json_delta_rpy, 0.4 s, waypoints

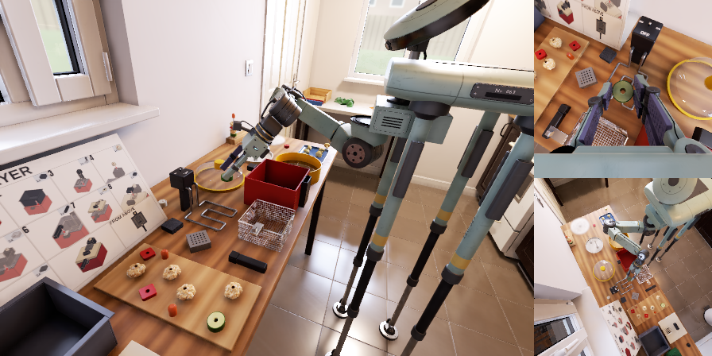R 593 305 178, 56 28 -78, 44 -90 0, 35. Base. Camera 248 925 546, 29 -83 -48, -93 -37 7

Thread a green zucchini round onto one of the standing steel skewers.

{"arm": {"position": {"x": 25.4, "y": -115.5, "z": 19.1}, "rotation": {"roll": -0.2, "pitch": 0.2, "yaw": -10.1}, "grip": 0.27}, "base": {"forward": -0.2, "left": 0.2, "turn_left": 0.0}}
